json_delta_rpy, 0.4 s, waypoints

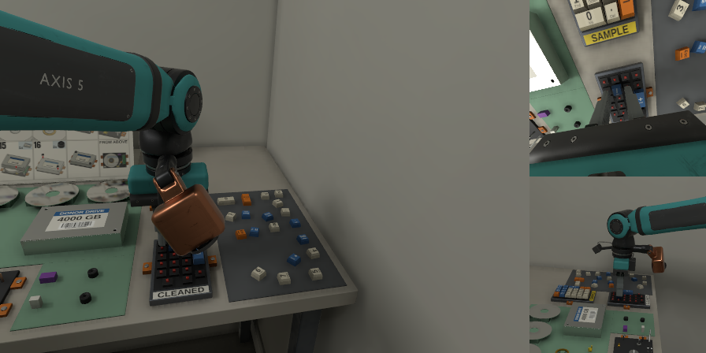R 534 175 41, 0 0 -100, 77 -64 0, 25. Camera 255 -191 379, 74 51 -45, 60 -80 7

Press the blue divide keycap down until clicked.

{"arm": {"position": {"x": 13.9, "y": -9.2, "z": -7.7}}}
